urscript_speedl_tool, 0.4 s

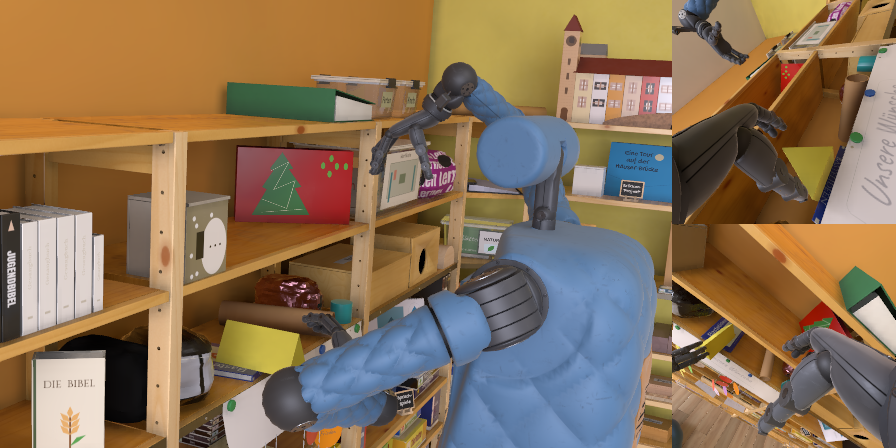R 148 177 1754, 0 100 0, -91 0 42, 96, tips 17 -13 122, 29 106 124, 6 107 125, -18 107 121. L -21 526 1593, -81 19 55, -19 80 -57, 88, tips 17 5 124, 28 -99 125, 6 -99 124, -17 -99 121. Camera 594, 1 17 99, 100 -6 0

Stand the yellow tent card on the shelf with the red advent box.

speedl(in_tool([0.000, 0.000, 0.000, 0.00, 0.00, 0.00]), a=5) # right
rq_move(0) # right
set_thumb([0.000, 0.000, 0.000]) # right
set_index([0.000, 0.000, 0.000]) # right
set_middle([0.000, 0.000, 0.000]) # right
set_ring([0.000, 0.000, 0.000]) # right
speedl(in_tool([0.019, 0.007, 0.011, 0.14, -0.20, -0.66]), a=5) # left
rq_move(20) # left
set_thumb([0.000, 0.000, 0.000]) # left
set_index([0.000, 0.000, 0.000]) # left
set_middle([0.000, 0.000, 0.000]) # left
set_ring([0.000, 0.000, 0.000]) # left
